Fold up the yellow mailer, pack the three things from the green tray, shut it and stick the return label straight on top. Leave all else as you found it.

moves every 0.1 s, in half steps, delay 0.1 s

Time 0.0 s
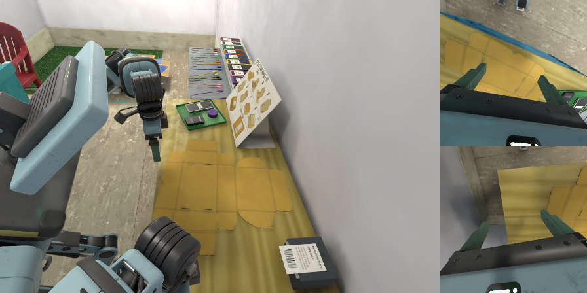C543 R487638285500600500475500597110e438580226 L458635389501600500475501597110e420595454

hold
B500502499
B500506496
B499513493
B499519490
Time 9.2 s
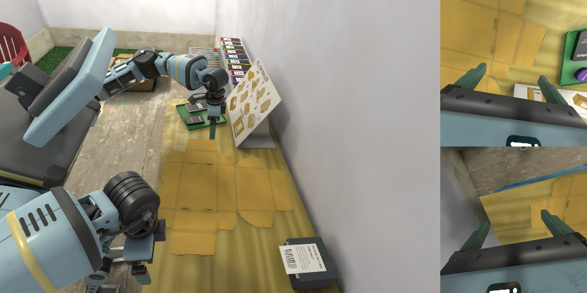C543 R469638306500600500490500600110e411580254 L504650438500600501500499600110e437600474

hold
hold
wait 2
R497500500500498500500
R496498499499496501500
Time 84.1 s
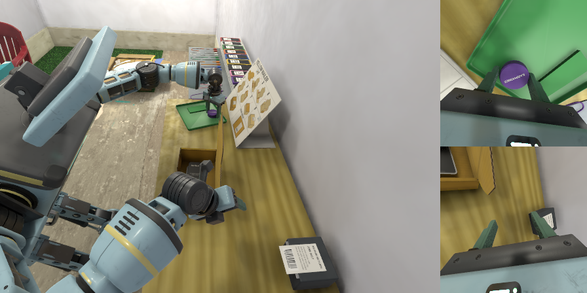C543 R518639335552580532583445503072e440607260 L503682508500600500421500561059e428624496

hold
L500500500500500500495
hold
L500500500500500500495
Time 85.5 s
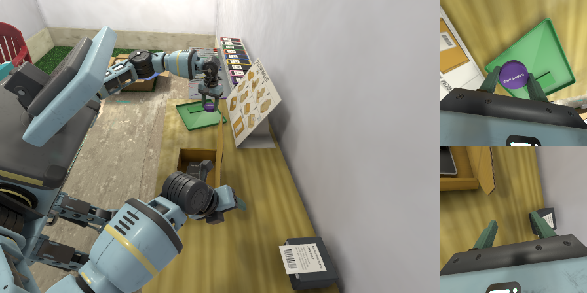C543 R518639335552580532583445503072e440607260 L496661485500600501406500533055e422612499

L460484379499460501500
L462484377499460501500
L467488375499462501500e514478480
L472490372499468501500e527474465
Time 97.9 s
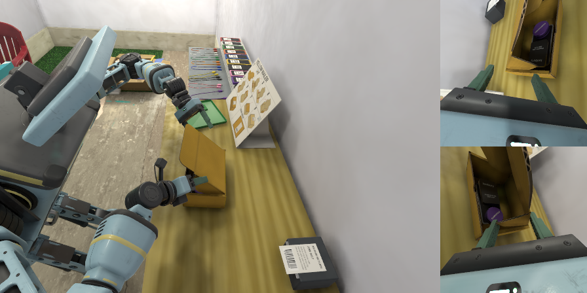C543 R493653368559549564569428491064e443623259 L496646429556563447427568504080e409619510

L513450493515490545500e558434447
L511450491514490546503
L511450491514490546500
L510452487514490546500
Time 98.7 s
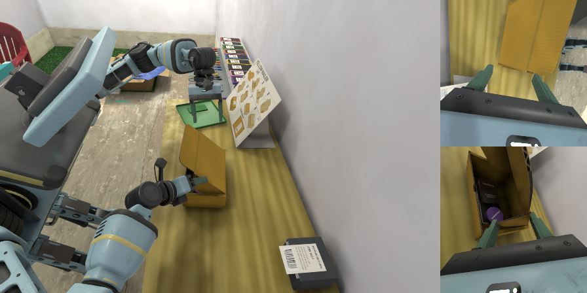C543 R493653368559549564569428491064e443623259 L499628418508596473400509501083e435596475

L491520425519498518500
L480530443510498510500
L472536471504500504500e500502500
L470542491e492504523
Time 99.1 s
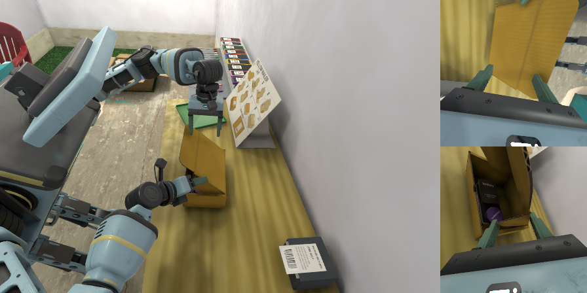C543 R493653368559549564569428491064e443623259 L495634406499599483400500500083e439595464

L473548499
L480554501
L494554500500500506500
L507552501500500508482
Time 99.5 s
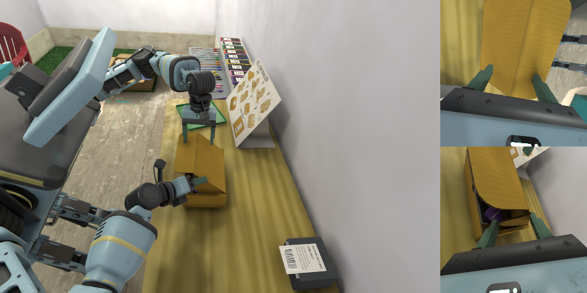C543 R493653369560548564567427491064e443624258 L492644405497598483400497500083e439598468

L513546501500500494500
L517536502499500477466
L520522502499500472500
L520516502499500475500
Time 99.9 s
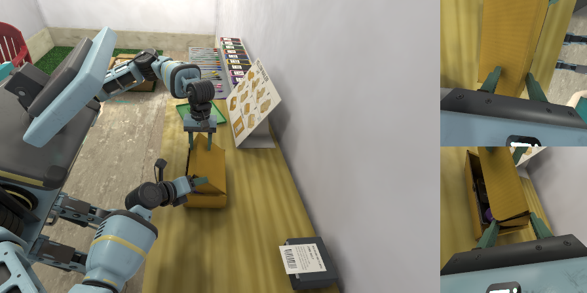C543 R494653368560548564568428491064e443623259 L494648405508598483400508501048e439600471

L517516502500500483500
R497498503500496503513 L513516501
R502498504494490503500 L507514501499500499497
R506500503489488503507 L503508500500500500508
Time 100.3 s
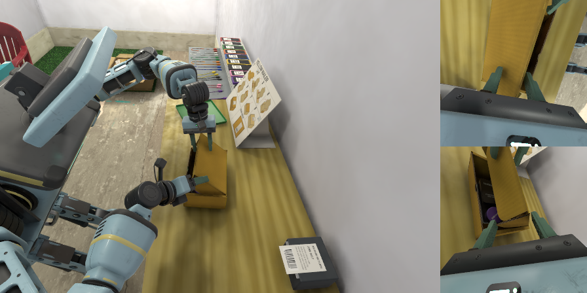C543 R494652369558551564569428496079e443622259 L496650405515597482401516501045e438600472

R504500496490490502500 L501506501
R501502493
hold
hold
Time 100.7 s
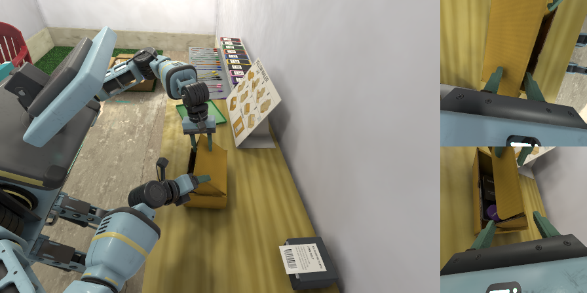C543 R494652368555553564569428500079e443620259 L496650405515597483401516501046e438600472

L500500500
hold
hold
L501502501
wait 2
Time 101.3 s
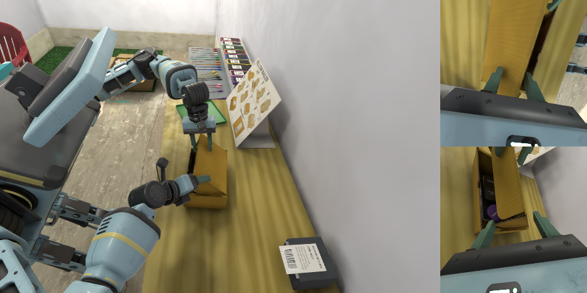C543 R494653368555553564569428500079e443620259 L496650405515597483401515501046e438600472

R501500499 L501504501
R501500493 L503508503
R502500474 L500514503500498489500
R503502450 L497520503501498473497
R518500434515510517500 L492528503502500463500
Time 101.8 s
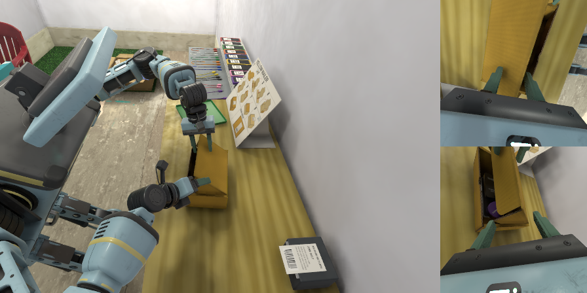C543 R495653362555553564569428500079e439620255 L496652405525595483403525500044e436600476

R538500431535522539500 L486536503502500458500
R555500431547528552500e465512470 L487538502500500456500
R559498432550530555500 L490536502500500462508
R559496432550530555500 L489524500500500489500
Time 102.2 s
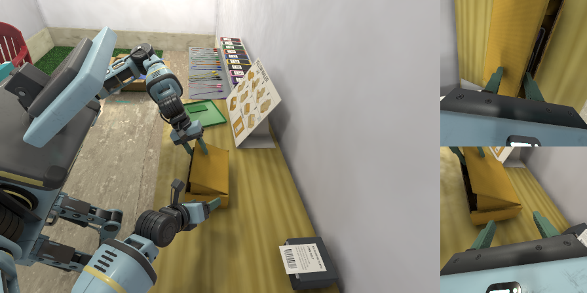C543 R506652345550549572587466463079e431623247 L493660406554582483417555500053e432601483

R556498432550530555500 L487508499501500523508e504494493
R556500432550530555500 L484504499501500542500e512496481
R556498432551530557494 L483502498500502547507e516502477
R557498433551530557500 L482504496499502548500e519510477
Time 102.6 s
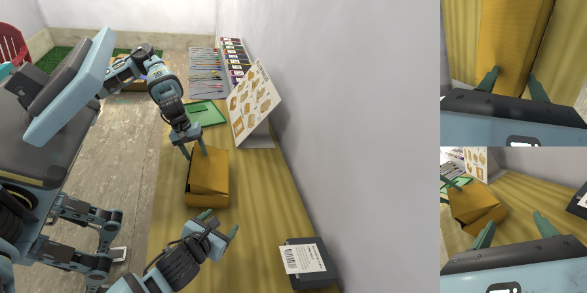C543 R517652332547542577581513443078e429629245 L490660406533593483406534500068e433601480

R559494432550532555486 L482504496500500547500e521512475
R559496432550532555500 L483512498498500540500e521518478
R559496432550530555492 L487524499499502530500e519518480
R559498432550530555500 L494528500499502521500
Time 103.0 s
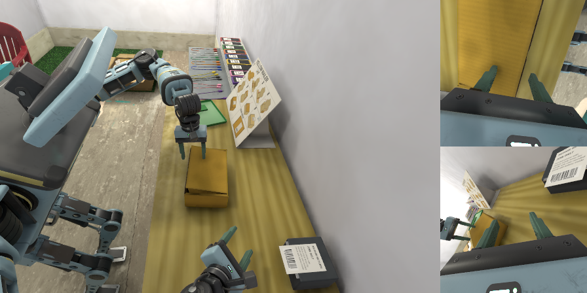C543 R529651317550532581551565443056e430633246 L487663406506598483400506500068e438604476

R560496430548530554492 L499524499500500514500
R560496430548530554500 L499514499500500508500
R560496430548532554495
R556508446544528547500
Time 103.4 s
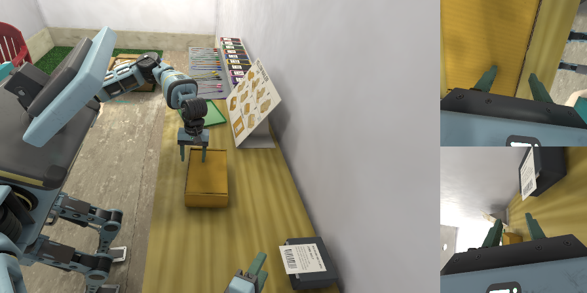C543 R542649301557523579507594467043e435635250 L487665406500599483400500500068e439606474

R551522466536520534500
R541538492526512516500
R530548515516506501500
R519540521507502496500
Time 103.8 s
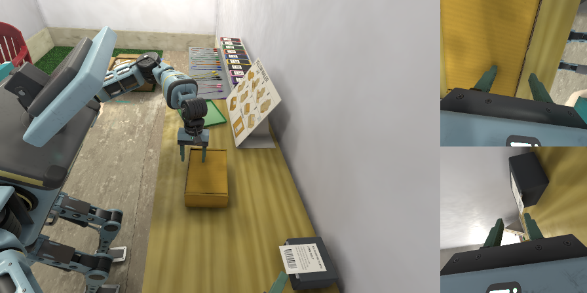C543 R551656298561515578490599488043e441641257 L487665406500599483400500500068e439606474

R510520512
R504506504
hold
hold
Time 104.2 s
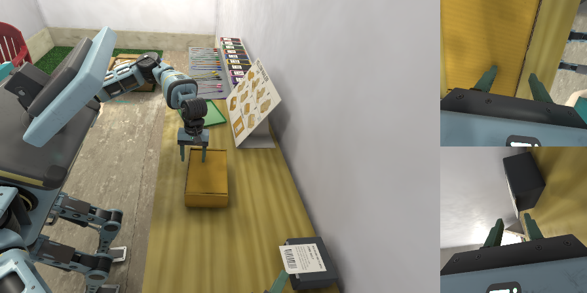C543 R553659300561514578492599489043e443643259 L487665406500599483400500500068e439606474

R510510515500500500497 L500490500
R519518529500500500493 L501470499500500503489
R521516533 L511456497503500500500
R518510528503500500497 L518454495506500500479
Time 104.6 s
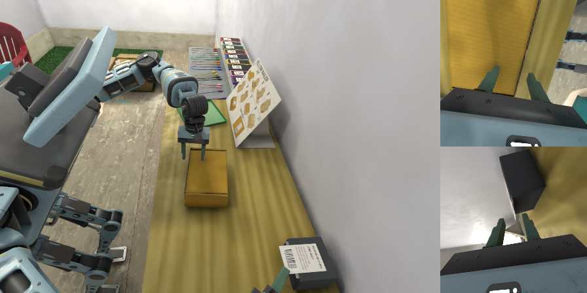C543 R556662305561514578492599489036e446645263 L488660405499599484400499500057e439604473

R516506524 L527458492510500498500
R516506521501500499500 L535464489511500497476
R510502512 L539466490513500495500
R503502506500500500483 L539464490513500495476
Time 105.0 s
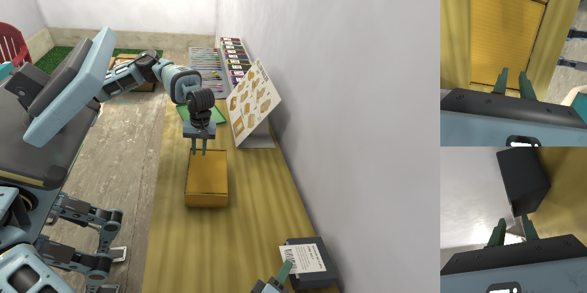C543 R559663309561512578492599490027e449646268 L496650403501600493400501500012e441600463

L539464490513500495500
L537468490513500495500
R501500499 L522482494508500497500
L507494498
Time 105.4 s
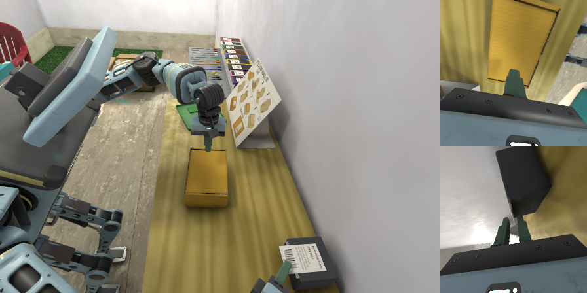C543 R559663309561512578492599490016e449646269 L502645402503600500400503501000e443597453

hold
R499500501500500500483
R500500500
hold
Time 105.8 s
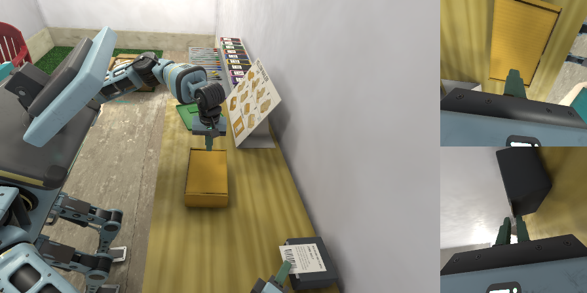C543 R559662309561512578492599490001e449646269 L502645402503600500400503501000e443597453

hold
hold
hold
R499498499
R496490499
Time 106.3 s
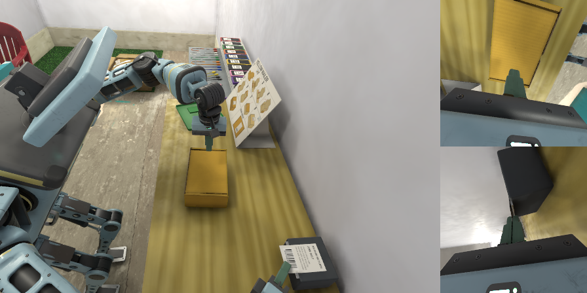C543 R559662309561512578492599491000e449646268 L502645402504600500400504501000e443597453

R491472497
R483456498
R475446506
R467450521
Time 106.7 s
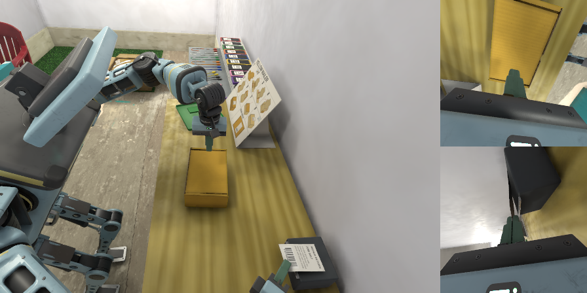C543 R555654309561512578492599490000e445642262 L502645402504600500400504501000e443597453

R450466547500502500500e460472449
R435482568500504500500
R426492579
R425494583501502499500
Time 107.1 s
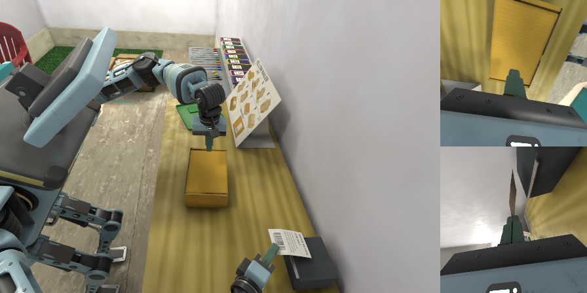C543 R545649320563513577492599490000e437637252 L502645402503600500400503501000e443597453

R425498586500502500500
R425498586500502500500
R425496586500502500500
R425498586500504500500
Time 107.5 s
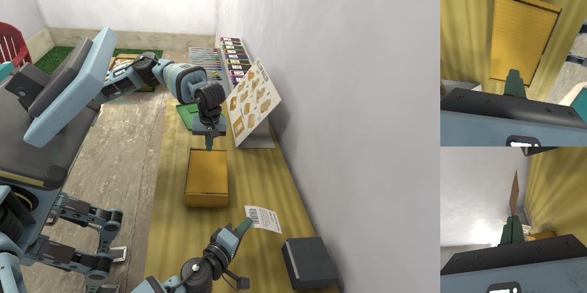C543 R527648341565512575491599491000e434633249 L502645402503600500400503501000e443597453

R426496584
R426496584500502500500
R426496584500504500500
R426498584 L501500499
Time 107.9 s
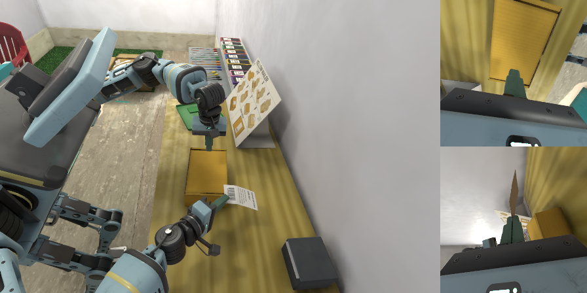C543 R513648357567512573491599491000e438626253 L502645402503600500400503501000e443597453

R426498584500502500500 L500504489
R427498583500504497500 L499508477
R429500578 L499508472
R436506571500502500500 L501508470500502500500
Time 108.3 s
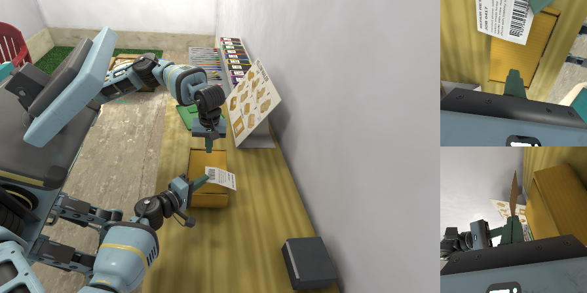C543 R497648375569512572492599491000e447625264 L502646399503600500400503501000e444598450

R459516546 L501508470
R484524520 L499508472
R497518503e506510508 L499506480e500496486
hold
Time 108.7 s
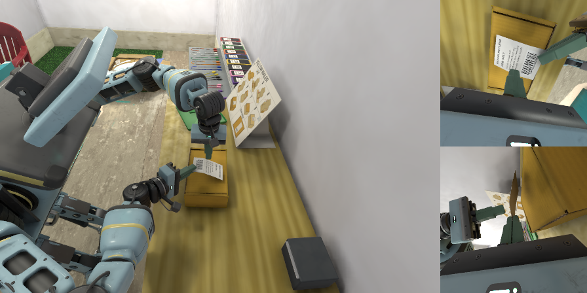C543 R489652383569512571491599491000e451628270 L502648392503600500400503501000e445598445

R500500500
hold
L501502501
R500500503500496500500 L511514497
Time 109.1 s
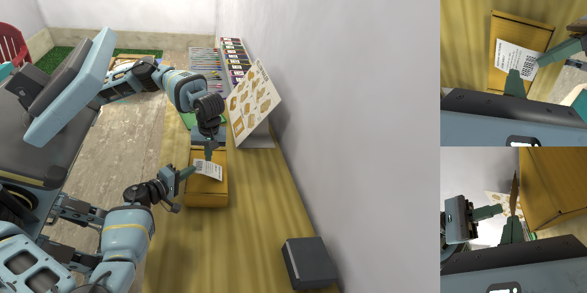C543 R489652383569512571491599491000e451627270 L502648392503600500400503501000e445598445

R499502507500492500500 L524528492
R500510506500494500500 L531536488500498500500
R504520501 L532536489
R504524501500498500500 L529536489
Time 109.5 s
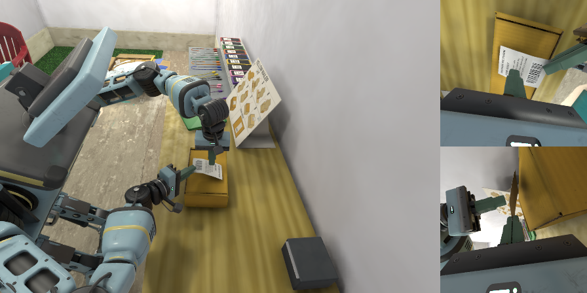C543 R490654384567512574492599491000e451629269 L507655390503600500400503501000e447603439

R503524500 L525536491
R503516500 L517534494
L507532498
L503532500
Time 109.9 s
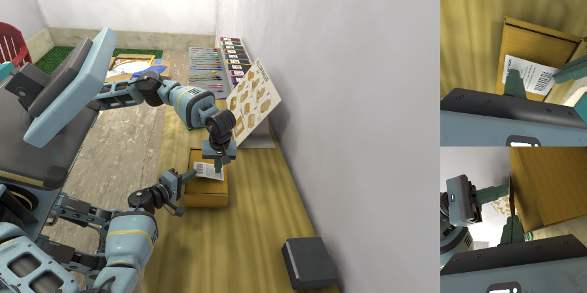C543 R490657384566512574492599491000e451632269 L511661389503600500400503501000e449609436

L500530500
L500520500
R497500500500500500512
hold
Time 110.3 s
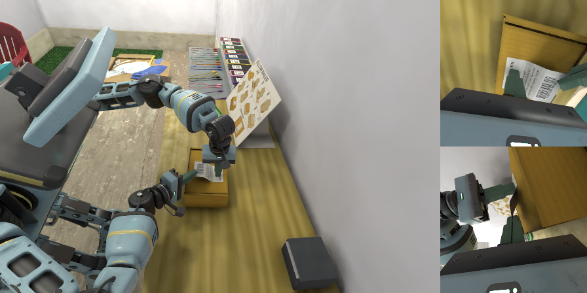C543 R490658384566512574492599491000e451632269 L511665389504600500400504501000e449610436

R499498501
hold
R500500500
R493500493
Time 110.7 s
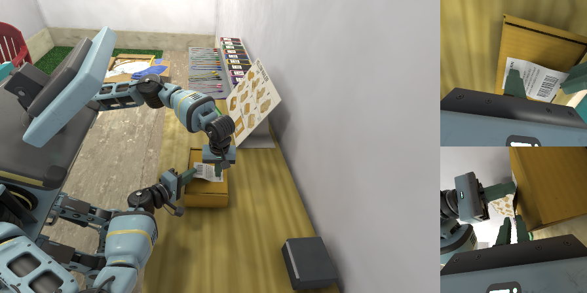C543 R490657384566512574492599491012e451632269 L511665389504600500400504501000e449610436

R484500485
R478500482
R478500482e490494485
R487500488
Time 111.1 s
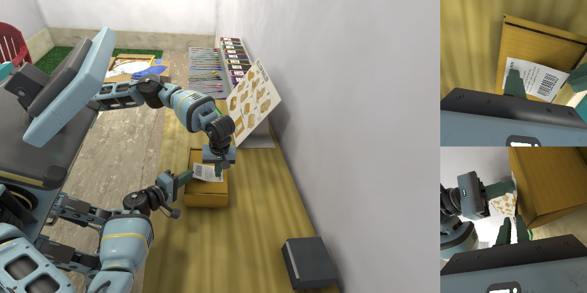C543 R485657381566512574492599491012e449632266 L511665389504600500400504501000e449610436

hold
hold
R501502501
hold
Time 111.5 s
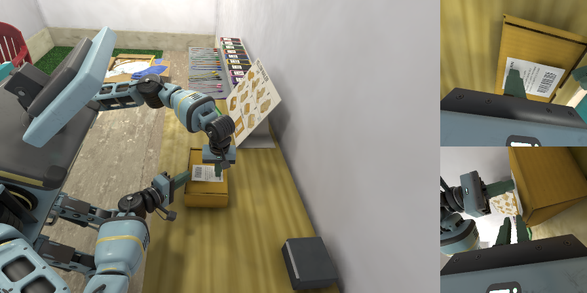C543 R485657380566512574492599491012e449631265 L511665389504600500400504501000e449610436

hold
hold
R503502500
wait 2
R512486481500500500504 L500498500
R521470460500500500513 L497486500
R525462444 L473480502
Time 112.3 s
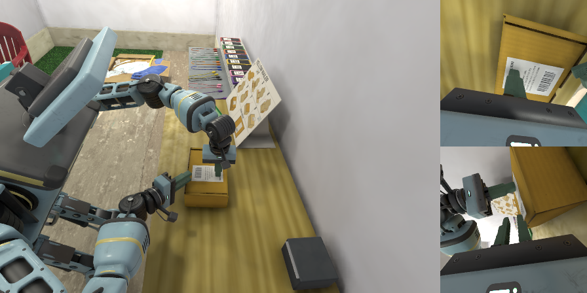C543 R488653375566512574492599491025e446629261 L511663389503600500400503501000e449609436

R525464441499500501520 L445482506500498500524
R525474444495500506500 L434492509
R523484450492500509521 L437506506500500500526
R520490456492500506500 L462522503e494490527
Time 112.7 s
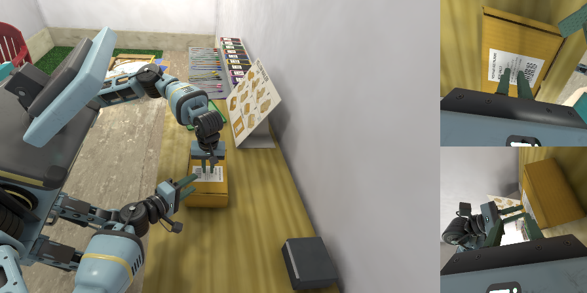C543 R492648364566517574488599488059e436623251 L499662390504600500400504500028e446604448

R517494461493500504500 L486530500
R511498477 L499520499
R504500493 L501506499
L501492499
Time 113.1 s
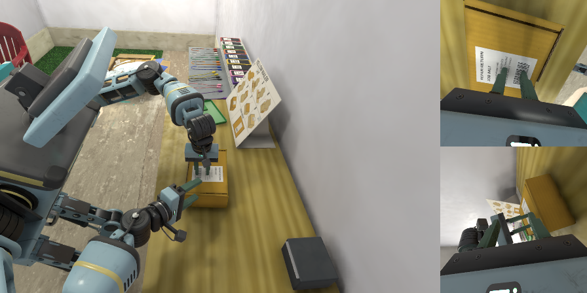C543 R494647359565520573486598485060e432620248 L497665390504600500400504500028e446604449

L501474501
L502454504
L503446508500500500513
L506448511
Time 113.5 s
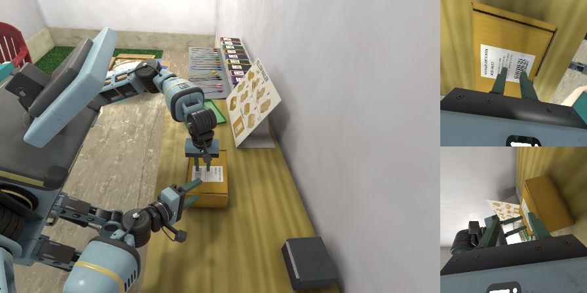C543 R494647359565520573486598485060e432620248 L497657391504600500400504500037e445600449

L510450515500500500520
L513452521
L516452524500500500515
L516454521
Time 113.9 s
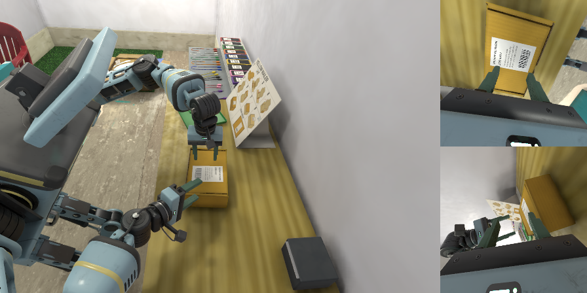C543 R494647359565520573486598485060e432620248 L500646395504600500400504500070e444597449

L515462517
L507478510
hold
hold
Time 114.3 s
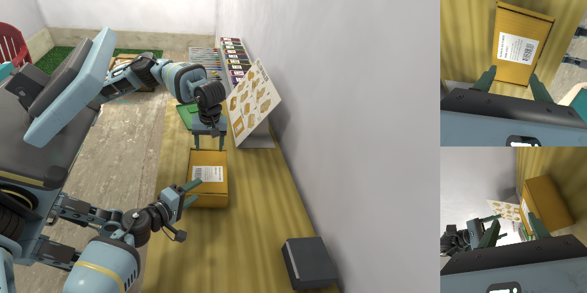C543 R494647359565520573486598485060e432620248 L502641398504600500400504500070e443596448

hold
hold
hold
hold
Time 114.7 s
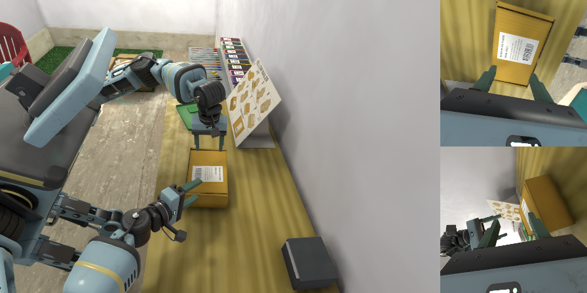C543 R494647359565520573486598485060e432620249 L502641398504600500400504500070e443596448

hold
hold
hold
hold
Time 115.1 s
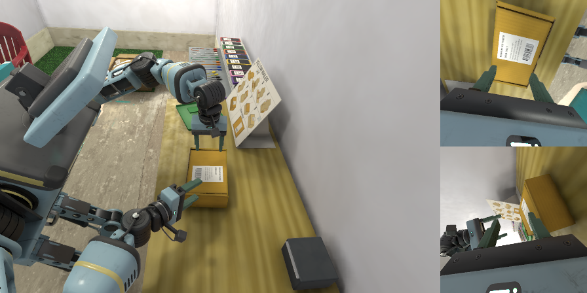C543 R494647359565520573486598485060e432620249 L502641398504600500400504500070e443596448

done
